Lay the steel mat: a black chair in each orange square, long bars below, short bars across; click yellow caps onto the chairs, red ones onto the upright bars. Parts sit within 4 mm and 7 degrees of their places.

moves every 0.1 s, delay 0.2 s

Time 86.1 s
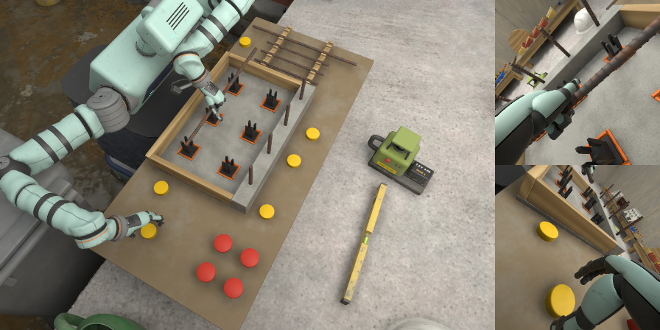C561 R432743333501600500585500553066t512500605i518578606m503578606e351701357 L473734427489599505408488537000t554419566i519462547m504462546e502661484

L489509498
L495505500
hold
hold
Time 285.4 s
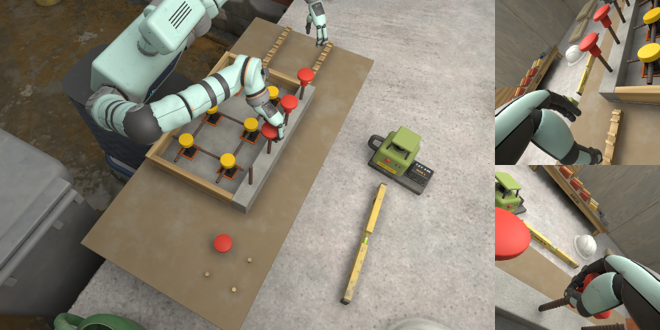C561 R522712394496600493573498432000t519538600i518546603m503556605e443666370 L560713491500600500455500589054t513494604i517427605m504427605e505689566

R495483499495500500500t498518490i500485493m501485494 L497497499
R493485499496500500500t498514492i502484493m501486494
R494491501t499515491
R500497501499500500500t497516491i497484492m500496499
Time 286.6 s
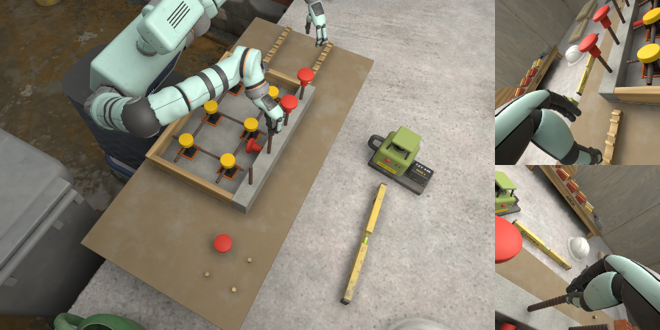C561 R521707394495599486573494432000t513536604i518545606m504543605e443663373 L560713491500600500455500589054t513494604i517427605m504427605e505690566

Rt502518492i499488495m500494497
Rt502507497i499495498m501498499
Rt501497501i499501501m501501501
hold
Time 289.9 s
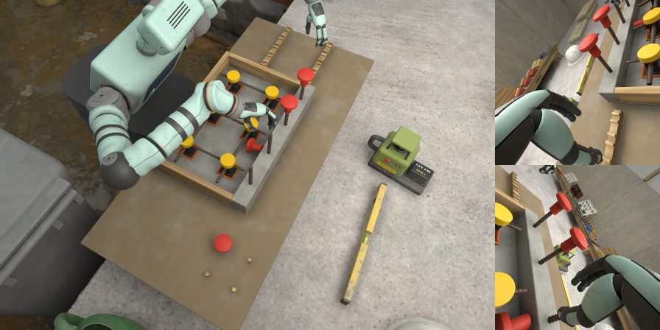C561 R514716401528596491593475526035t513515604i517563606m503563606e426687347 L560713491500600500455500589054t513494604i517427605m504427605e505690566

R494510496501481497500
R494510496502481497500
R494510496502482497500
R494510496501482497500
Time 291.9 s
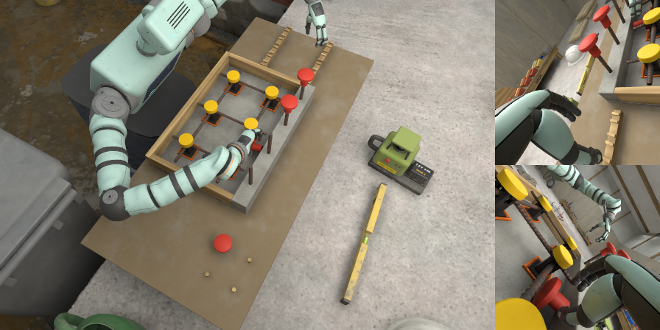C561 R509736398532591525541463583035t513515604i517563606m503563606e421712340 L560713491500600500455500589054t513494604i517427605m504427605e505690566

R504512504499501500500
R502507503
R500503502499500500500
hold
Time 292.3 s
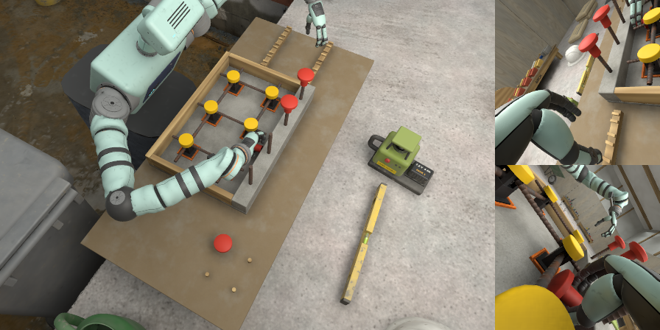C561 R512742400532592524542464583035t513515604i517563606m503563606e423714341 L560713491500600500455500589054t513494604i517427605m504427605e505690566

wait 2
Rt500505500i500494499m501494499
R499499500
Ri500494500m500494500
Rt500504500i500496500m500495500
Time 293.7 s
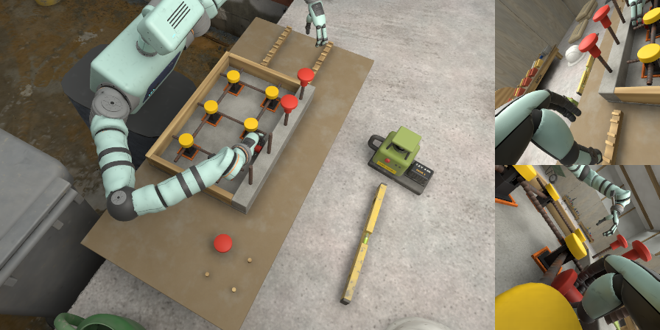C561 R512743400531592523542465584019t513522605i517554605m503554605e423714341 L560713491500600500455500589054t513494604i517427605m504427605e505690566

R498481500500503501500t501511497
R497472498500506502500
R493463494499508504500e494474500
R488458489499511506500e488468500
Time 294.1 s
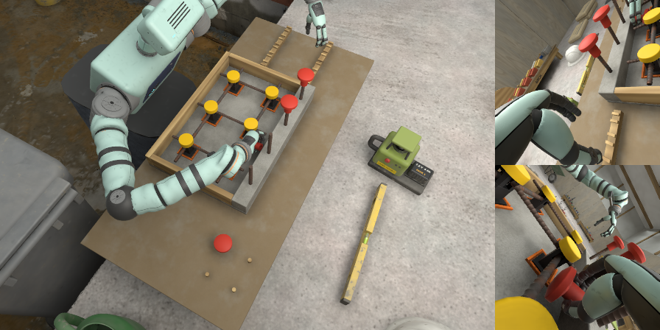C561 R512737400531592522545465582015t513525604i518553605m503553605e423710341 L560713491500600500455500589054t513494604i517427605m504427605e505690566

R482458481500514507500
R477462473501516508500
R474471468501516508500
R473481465501516508500
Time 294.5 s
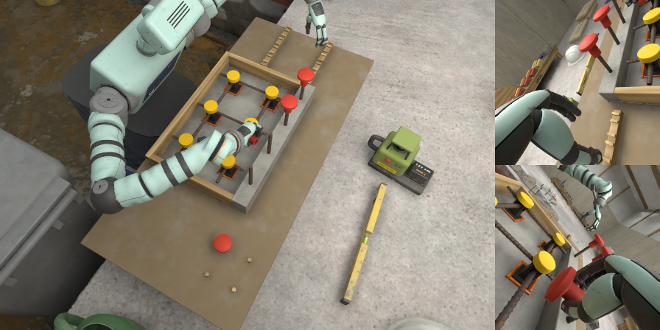C561 R505720393526595516562471573015t513525604i518552605m503552605e413696340 L560713491500600500455500589054t513494604i517427605m504427605e505689566

R473489464502517508500
R474495463502517508500
R475500463503516508500
R475503463503517508500
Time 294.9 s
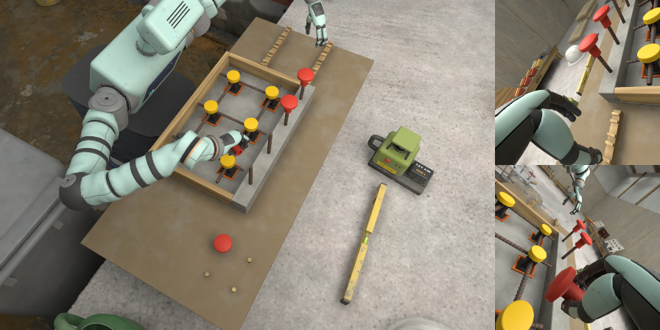C561 R494713377518597513582478553015t513525604i518552605m503552605e397692340 L560713491500600500455500589054t513494604i517427605m504427605e505689566

R475507463504517508500
R476509463504516508500
R476511462504516507500
R476513462505517506500
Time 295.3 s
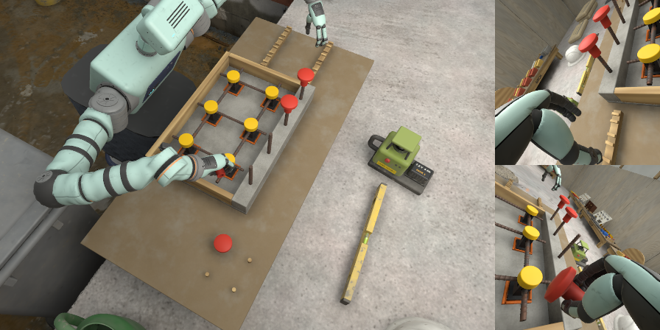C561 R483715360510598516595486529015t513525604i518552605m503552605e384692342 L560713491500600500455500589054t513494604i517427605m504427605e505689566

R476516462506517506500
R476518461506517506500
R475521459506517505500
R475523459506516505500
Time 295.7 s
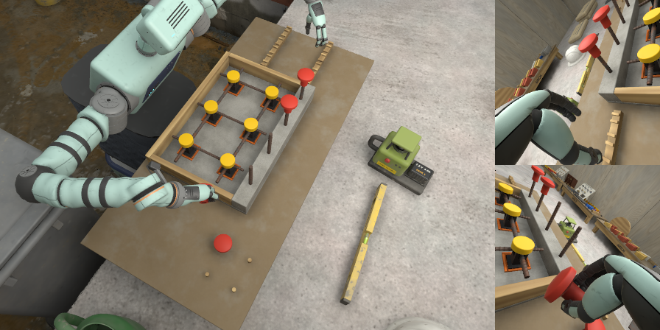C561 R472722343505597522600494503015t513525604i518552605m503552605e374691345 L559712491500600500455500589054t513494604i517427605m504427605e505689566

R477525463505514504500
R480526468505512503500
R485525476503508502500
R490521484501505501500
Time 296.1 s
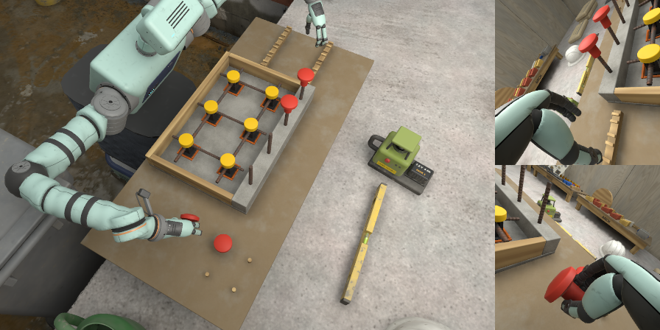C561 R462734326505595531598501480015t513525604i518552605m503552605e370690347 L559712491500600500455500589054t513494604i517427605m504427605e505689566

R494515492
R497510498500501500500
R499504500
hold
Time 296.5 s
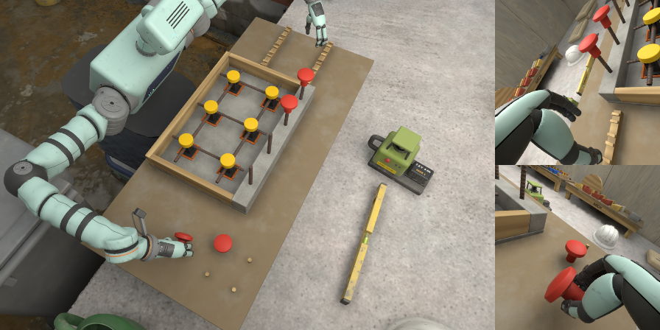C561 R459743320506594533596503473015t513525604i518552605m503552605e370691347 L559713491500600500455500589054t513494604i517427605m504427605e505689566

hold
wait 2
R500498502
R501497502
hold
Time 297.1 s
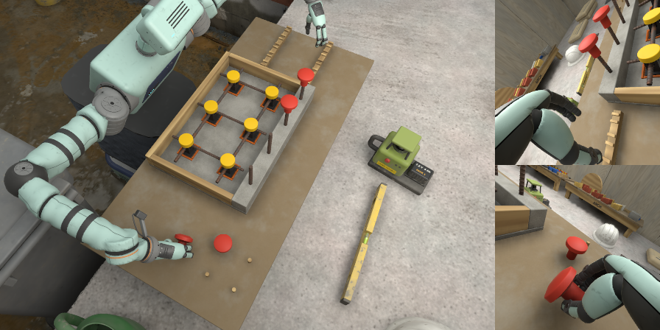C561 R459744320506594533596503473015t513525604i518552605m503552605e370691347 L559713491500600500455500589054t513494604i517427605m504427605e505689566

hold
hold
R499502501501499500500
R499506501502499499500
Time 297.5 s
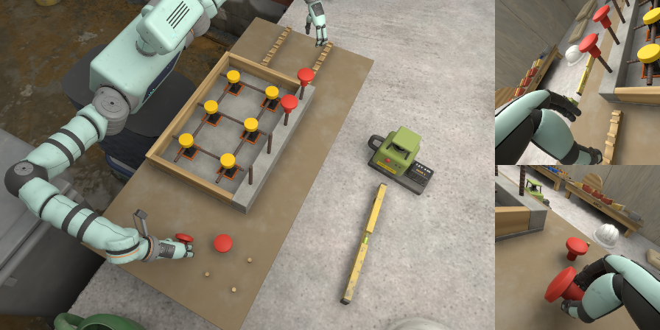C561 R459743320506594533596503473015t513525604i518552605m503552605e370691347 L559713491500600500455500589054t513494604i517427605m504427605e505689566

R499510500503498498500
R499511501504497498500
R499508501503498499500
R499503501501499499500
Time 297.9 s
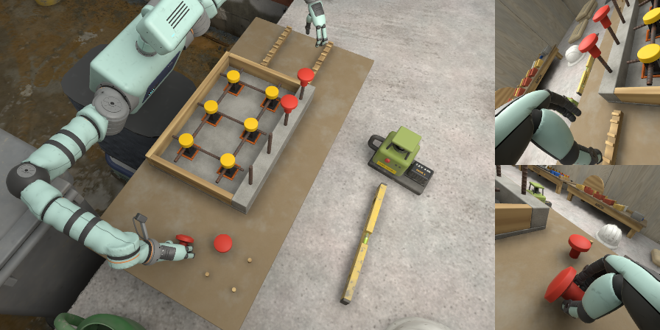C561 R459748320507593537597502476015t513525604i518552605m503552605e372692346 L559713491500600500455500589054t513494604i517427605m504427605e505689566

hold
R499498501500500500500
hold
hold
R500498500t500506499i500496499m500498499
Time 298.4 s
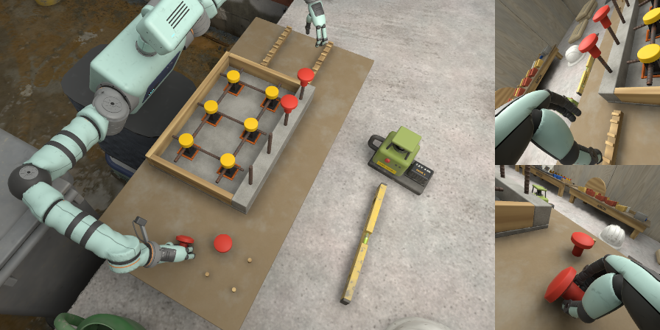C561 R459749320507592538597502477015t513525604i518552605m503552605e372692345 L559712491500600500455500589054t513494604i517427605m504427605e505689566

Rt500499500i500499500m500499500
R499497501i500501500m500501500
R499497501t500499500i500502500m500502500
Rt500499500i500503500m500503500
R499498500t500498500i500503500m500503500
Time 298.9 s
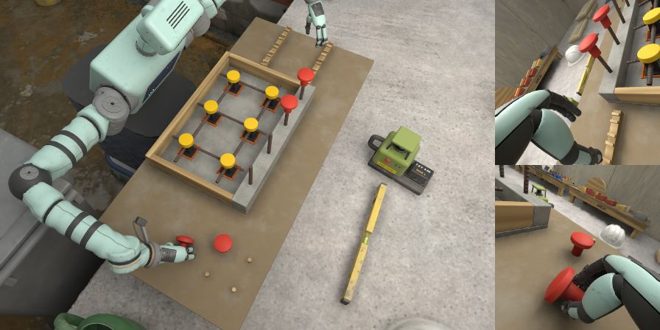C561 R459749320507592538597502477018t513523604i518553605m503553605e372692345 L559713491500600500455500589054t513494604i517427605m504427605e505689566

R499497500t500491500i500509500m500510500
R499495500t500486500i500514500m500515500
R499493498t500482500i500518500m500519500
R499491497t500483500i500517500m500517500
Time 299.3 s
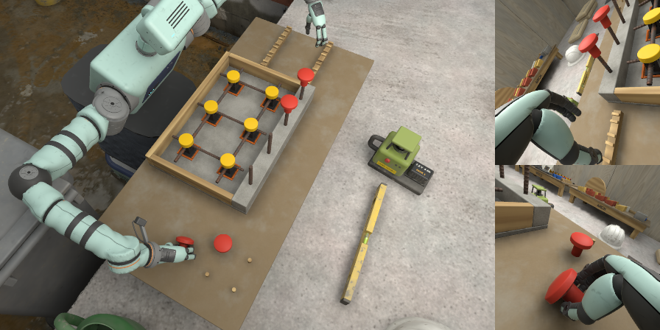C561 R459748320507592538597502477029t513519604i518559605m503559605e372692345 L559713491500600500455500589054t513494604i517427605m504427605e505689566

R499489497i500512500
R498488497
R499490498499500500500
R500492500497500501500
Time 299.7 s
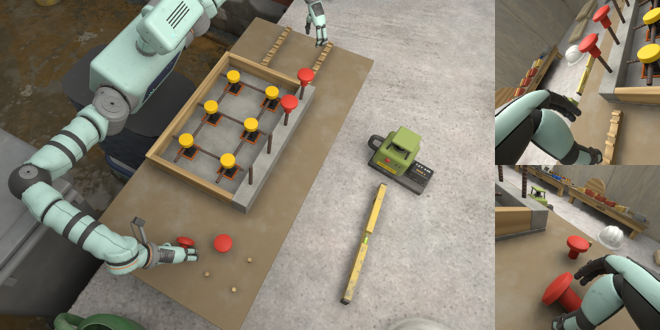C561 R459744318507592538597502477065t513501604i518578605m503578605e372692346 L559713491500600500455500589054t513494604i517427605m504427605e505689566

R502492501494500501500
R504491501491500502500
R506490502488500503500
R507490504485500503500
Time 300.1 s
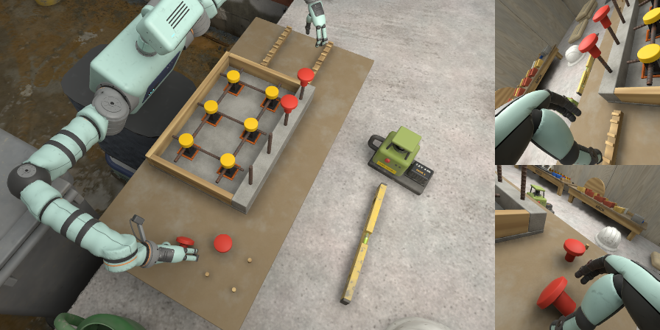C561 R459741318506595532597502477068t513499604i518579605m503579605e372691346 L559713491500600500455500589054t513494604i517427605m504427605e505689566

R507489505483499503500
R507489506482500504500
R505490508482500504500
R503491509482500504500
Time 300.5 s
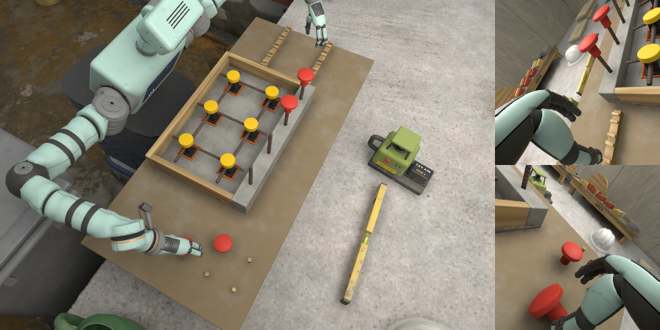C561 R463738318501600509597502477068t513499604i518579605m503579605e371690347 L559713491500600500455500589054t513494604i517427605m504427605e505689566

R502492511481500504500
R500493512481500504500
R497495512482499504500
R495498512482499504500
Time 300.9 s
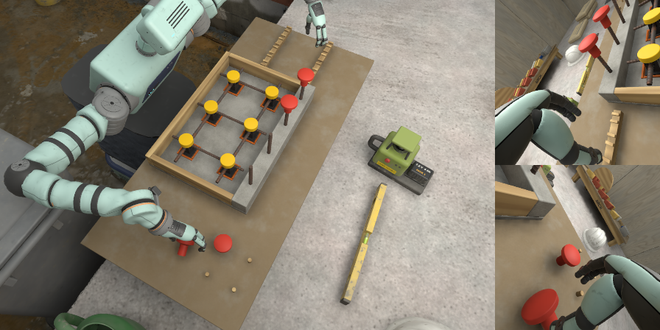C561 R464734322494598481597501476068t513499604i518579605m503579605e371689347 L560713491500600500455500589054t513494604i517427605m504427605e505689566

R494502510483500504500
R493505508485500504500
R494507506487500503500
R496507504490500502500
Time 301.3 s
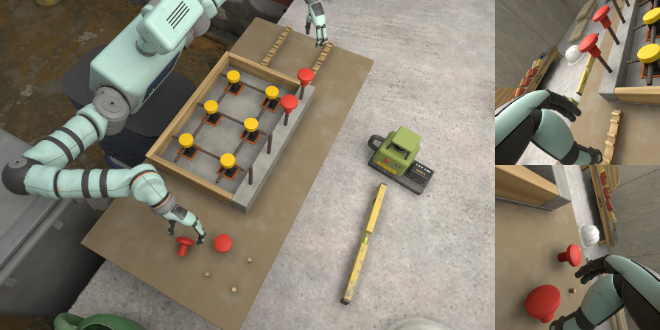C561 R462735326489589455597500477068t513499604i518579605m503579605e370689348 L559713491500600500455500589054t513494604i517427605m504427605e505689566

R498505502493500502500
R499503501496500501500
R499501501
hold
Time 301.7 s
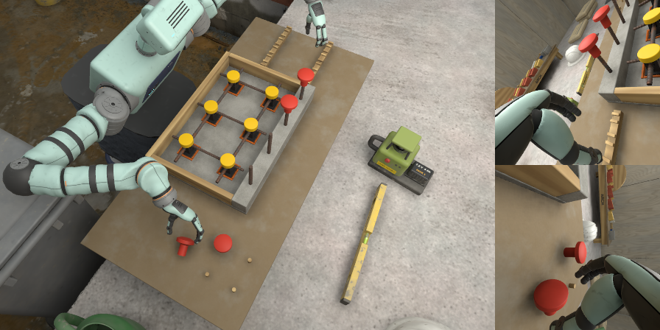C561 R461737326486581443597500477068t513499604i518579605m503579605e371689347 L560713491500600500455500589054t513494604i517427605m504427605e505689566

hold
R499499500
R499500500t500504500i500496500m500497500
R499506498500502501500t500506500i500494500m500495500
R500512497500504501500t500506500m500495500
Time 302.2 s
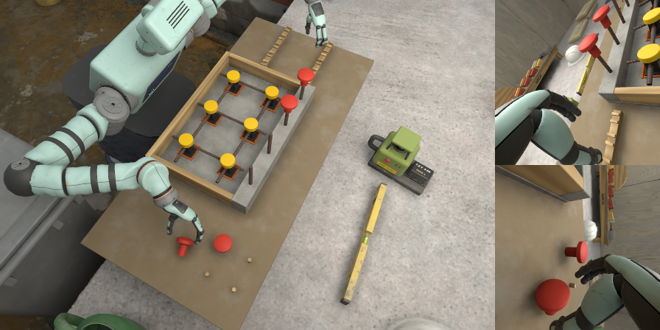C561 R461738326486581443597500477068t513499604i518579605m503579605e371689347 L560713491500600500455500589054t513494604i517427605m504427605e505689566

R500514498t500506500i500494500m500495500
R499513500t500506500i500494500m500495500
R498509500t500505500i500494500m500495500
R499505500t500505500i500495500m500495500
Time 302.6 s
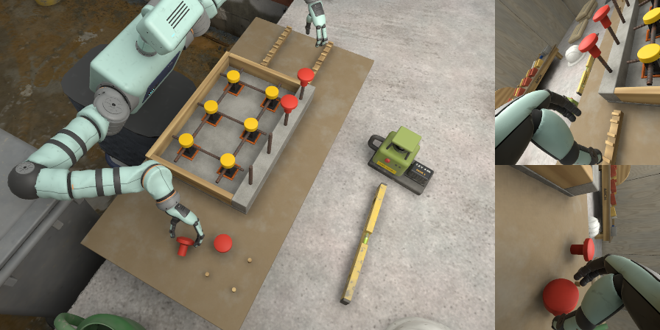C561 R461744325483581444596501473055t513506604i518572605m503573605e373691346 L560713491500600500455500589054t513494604i517427605m504427605e505689566

R499502501t500505500i500498500m500495500
Rt500500501i499500500m500495500
Rt500504500i500497500m500499500
Rt501513499i500492500m501497500
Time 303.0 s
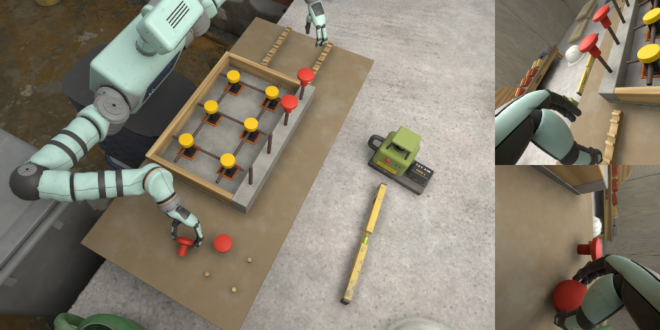C561 R461746326484581443596501473047t512509604i518569605m503569605e374691345 L559713491500600500455500589054t513494604i517427605m504427605e505689566

R499499500t502522497i500487499m501495499
Rt502522496i499487498m501494499
Rt502522496i499486497m500492498
hold
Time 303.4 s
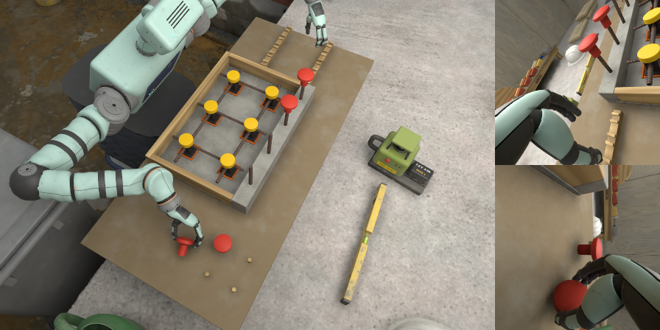C561 R461746326483581444596501473045t512511605i518567606m503569605e374691345 L560713491500600500455500589054t513494604i517427605m504427605e505689566

R499495500
R499490500i499486498
R500482501501500500500
R501475503503499499500
